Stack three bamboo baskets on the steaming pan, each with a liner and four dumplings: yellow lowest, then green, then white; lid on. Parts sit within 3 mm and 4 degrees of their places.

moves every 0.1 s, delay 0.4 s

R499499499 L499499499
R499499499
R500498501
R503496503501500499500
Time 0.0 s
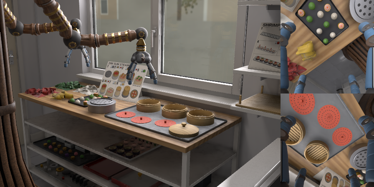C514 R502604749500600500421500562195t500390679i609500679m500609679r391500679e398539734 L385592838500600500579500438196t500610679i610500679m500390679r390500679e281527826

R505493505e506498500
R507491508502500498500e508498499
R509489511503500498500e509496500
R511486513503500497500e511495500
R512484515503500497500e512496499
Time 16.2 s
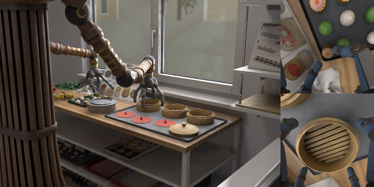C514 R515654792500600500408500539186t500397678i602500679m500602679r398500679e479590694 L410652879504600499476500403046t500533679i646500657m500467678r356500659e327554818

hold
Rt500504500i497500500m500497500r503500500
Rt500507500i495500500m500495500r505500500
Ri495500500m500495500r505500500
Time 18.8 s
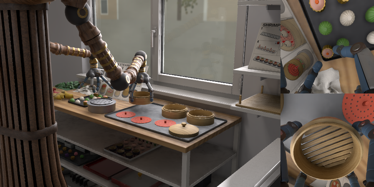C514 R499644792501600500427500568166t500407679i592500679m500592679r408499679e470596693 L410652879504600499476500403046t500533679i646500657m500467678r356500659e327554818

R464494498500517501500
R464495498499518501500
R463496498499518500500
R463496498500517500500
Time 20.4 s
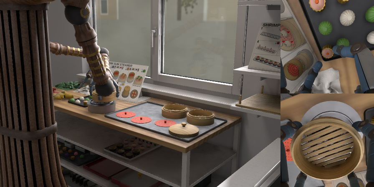C514 R436639790500600499526501597166t500407679i592500679m500592679r408499679e449604692 L410652879504600499476500403046t500533679i646500657m500467678r356500659e327554818

hold
hold
R501501499
R501503500
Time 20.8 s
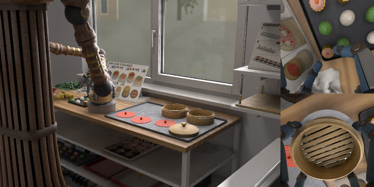C514 R432640790500600500532500595166t500406679i592499679m500592679r408499679e447604692 L410652879504600499476500403046t500533679i646500657m500467678r356500659e327554818

R501505500
R501506499
R501506498
R500504498
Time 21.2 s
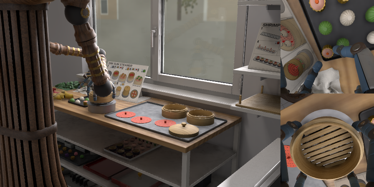C514 R432641790500600500532500595166t500406679i592499679m500591679r408499679e447604692 L410652879504600499476500403046t500533679i646500657m500467678r356500659e327554818

R500502499
R500501499t500503500i494500501m500495500r506500501
Rt500501500i498500500m500498500r502500500
Rt500499500i501500500m500501500r499500500
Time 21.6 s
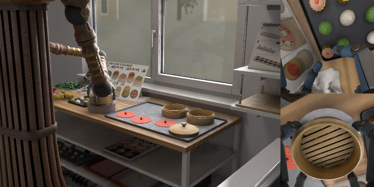C514 R433644790500600499532500595166t500406679i592499679m500591679r408499679e447604692 L410652879504600499476500403046t500533679i646500657m500467678r356500659e327554818

Rt500499500i501500500m500501500r499500500
Rt500498500i502500500m500502500r498500500
Rt500497500i503500500m500503500r498500500
Rt500494500i506500500m500506500r494500500
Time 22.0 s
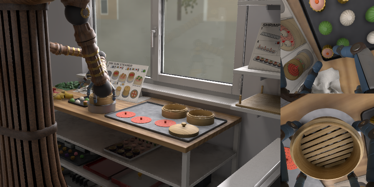C514 R433644790500600500532500595167t500406679i593499679m500592679r407499679e447605691 L410652879504600499476500403046t500533679i646500657m500467678r356500659e327554818

Rt500496500i505501500m500506500r495501500
hold
Rt500501500
hold
hold
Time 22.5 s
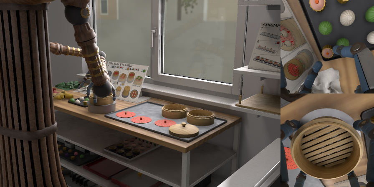C514 R433644790500600500532500595177t500400679i598499679m500597679r402499679e447605691 L410652879504600499476500403046t500533679i646500657m500467678r356500659e327554818

R500498498
R500490498
R500480499e510494508
R501477500e528488511
R503480498e540484511
R504483497e540484510
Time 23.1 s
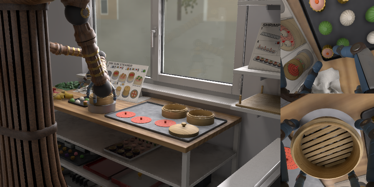C514 R433644790500600500532500595179t500400679i599500679m500599679r401500679e447605691 L410652879504600499476500403046t500533679i646500657m500467678r356500659e327554818

R503483496500500501500e535484510
R504482496t500503500i497500500m500498500r503500500e532483509
R513478490t500509500i492500500m500493500r508500500e539479504
R524475482t500512500i487500500m500488500r513500500e547476496
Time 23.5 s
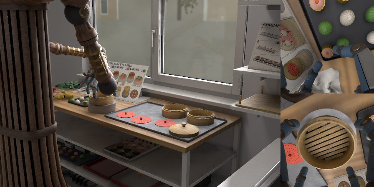C514 R433635790501600500532500595179t500400679i599500679m500599679r401500679e460599695 L410652879504600499476500403046t500533679i646500657m500467678r356500659e327554818

R535481475t500510500i487500500m500488500r513500500e545481484
R541491471t500506500i487500500m500488500r513500500e544483474
R543501470t500504500i487500500m500488500r513500500e547478469
R543508470t500504500i487500500m500488500r513500500e550471467
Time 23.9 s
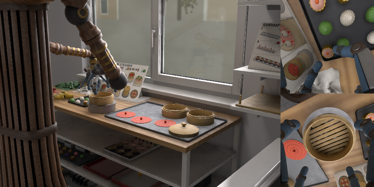C514 R436628788501600501532499595174t500404679i597500679m500597679r403500679e471594697 L410652879504600499476500403046t500533679i646500657m500467678r356500659e327554818

R541516472t500506500i487500500m500488500r513500500e548468466
R538523473t500509500i488500500m500488500r512500500e543467467
R534530476t500510500i488500500m500488500r512500500e527479468
R530535479t500510500i488500500m500488500r512500500e509495470
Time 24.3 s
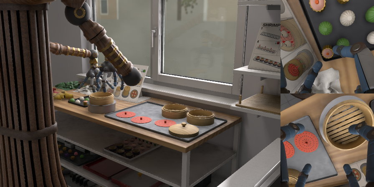C514 R452623777501600501532499595149t500414679i581500679m500582679r419500679e491586685 L410652879504600499476500403046t500533679i646500657m500467678r356500659e327554818

R522540483t500509500i488500500m500488500r512500500e499505476
R516543488t500511500i488500500m500488500r512500500e495508483
R509537493t500512500i488500500m500488500r512500500
R504527497t500512500i488500500m500488500r512500500
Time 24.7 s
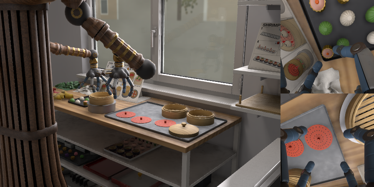C514 R470635765500600500532500595122t500425679i564500679m500566679r436500679e508574666 L410652879504600499476500403046t500533679i646500657m500467678r356500659e327554818

R500514498t500512500i488500500m500488500r512500500
Rt500512500i488500500m500488500r512500500
Rt500512500i488500500m500487500r512500500
Rt500512500i488500500m500487500r512500500
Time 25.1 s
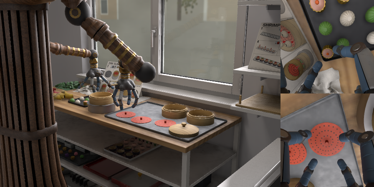C514 R476652760500600500532500595095t500438679i550500679m500552679r450500679e505577660 L410652879504600499476500403046t500533679i646500657m500467678r356500659e327554818

Rt500512500i488500500m500487500r512500500
Rt500512500i488500500m500487500r512500500
Rt500512500i494500500m500494500r506500500
Rt500512500i495500499m500494499r505500499
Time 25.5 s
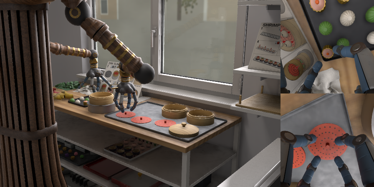C514 R476655760500600500532500595066t500453679i536500679m500538679r464500679e505578660 L410652879504600499476500403046t500533679i646500657m500467678r356500659e327554818

Ri499500499m500498499r501500499
Rt500501498i493500497m500492497r507500497
R499500500t500502500i499500500m500498500r501500500
R499503500t500502500i499500500m500499500r501500500
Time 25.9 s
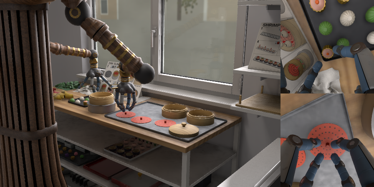C514 R476655760500600500532500595038t500468679i525500679m500526680r475500679e505578660 L410652879504600499476500403046t500533679i646500657m500467678r356500659e327554818

R499508499t500505499i497500498m500497498r503500498
R499511499t500500501i501500501m500501500r499500501
R500513499t500499500m500500501
R500511499t500502499i498500499m500497499r502500499
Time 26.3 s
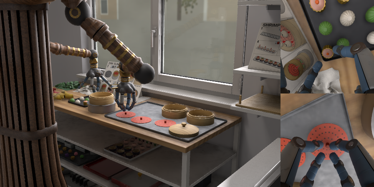C514 R476655760500600500532500595029t500473678i521500678m500521678r479500678e505578660 L410652879504600499476500403046t500533679i646500657m500467678r356500659e327554818

R499506499t500501500i501500501m500501501r499500501
Ri499500500m500499500r501500500
Rt500502499i496500498m500496498r504500498
Rt500502501i498500501m500498501r502500501
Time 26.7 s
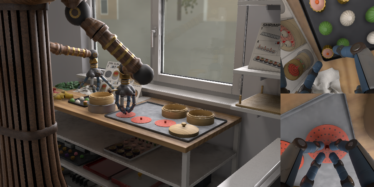C514 R476659760500600500532500595027t500475679i522500678m500521678r478500678e504579660 L410652879504600499476500403046t500533679i646500657m500467678r356500659e327554818

Rt500504501i497500501m500497501r503500501
R500500500t500503501
Rt500505500i495500500m500496500r505500500
Rt500506500i495500500m500495500r505500500
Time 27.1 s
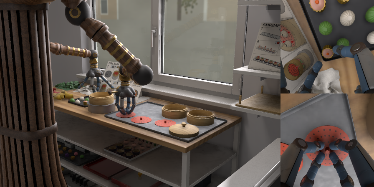C514 R476661760500600500532500595022t500477678i520500677m500519677r480500677e503580660 L410652879504600499476500403046t500533679i646500657m500467678r356500659e327554818

Ri495500500m500495500r506500500
Rt500505500i494500500m500495500r506500500
Rt500501499i498500499m500498499r502500499
Rt500504497i494500496m500494496r506500496
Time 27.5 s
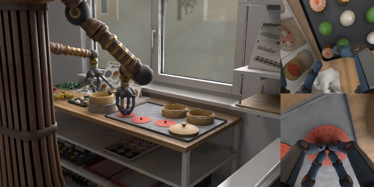C514 R476661761500600500532500595017t500481679i518500679m500517679r482500679e503580660 L410652879504600499476500403046t500533679i646500657m500467678r356500659e327554818

Rt500505497i492500495m500492495r508500495
R499496499
R499487499r507500496
R499475499
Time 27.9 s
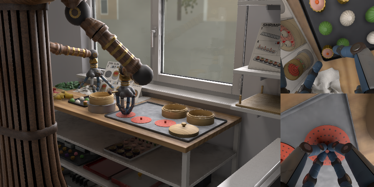C514 R476661761500600500532500595010t500485680i515500680m500514680r486500680e503580660 L410652879504600499476500403046t500533679i646500657m500467678r356500659e327554818

R496462501e510489509
R492454504e511487515
R486452509e507489522
R479455513e503492529
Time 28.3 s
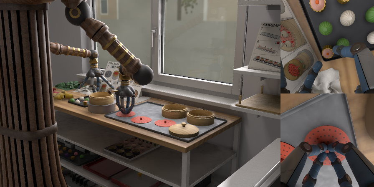C514 R476658761500600500532500595008t500485679i514500679m500513679r486500679e504579660 L410652879504600499476500403046t500533679i646500657m500467678r356500659e327554818

R472460518e500493536
R467467521e505483545
R462475524e503480550
R459483526e493488549
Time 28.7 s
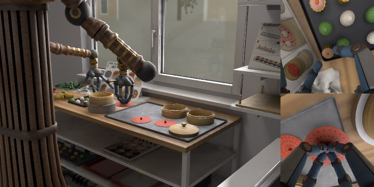C514 R473641763500600500532500595008t500486679i514500679m500513679r486500679e507575664 L410652879504600499476500403046t500533679i646500657m500467678r356500659e327554818

R457492527e483498547
R457500527e478502543
R459509526e476504539
R463515523e476505533
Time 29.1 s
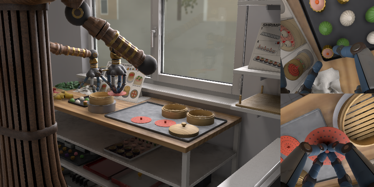C514 R459626772500600500532500595008t500486679i514500679m500513679r487500679e509569681 L410652879504600499476500403046t500533679i646500657m500467678r356500659e327554818

R473516517e481505522
R483513510
R493507503
hold
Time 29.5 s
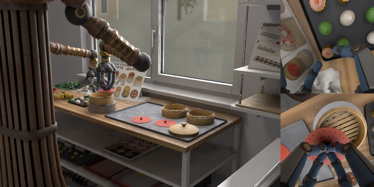C514 R441626784500600499532501595008t500486679i514500679m500513679r487500679e501569700 L410652879504600499476500403046t500533679i646500657m500467678r356500659e327554818

hold
hold
R501506500
R501513500
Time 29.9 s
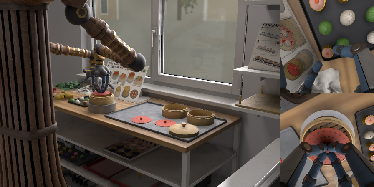C514 R432632790500600500532500595008t500486679i514500679m500513679r487500679e495571707 L410652879504600499476500403046t500533679i646500657m500467678r356500659e327554818

R501518499 L501504499
R500520498 L501509499
R500518498 L501513499
R500513498 L501513499e513501498
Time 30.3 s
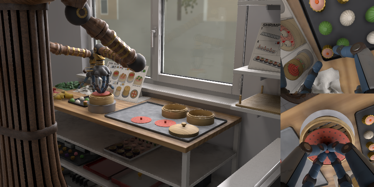C514 R432634790500600500532500595008t500486679i514500679m500513679r487500679e494572706 L410652879504600499476500403046t500533679i646500657m500467678r356500659e327554818

R500507499 L500509499
R500504499 L500504499
hold
L500499498
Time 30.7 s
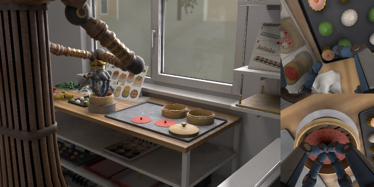C514 R432641790500600500532500595008t500486679i514500679m500513679r487500679e493574705 L411656879504600499476500403046t500533679i646500657m500467678r356500659e329556817

hold
Ri495500497m501495498r504500498 Lt500496500m500502501r498500498
Rt500501499i498500499m500498499r501500499 Lt500494500m500504501
Rt500499500i501500500m500501500r499500500 Lm500505500
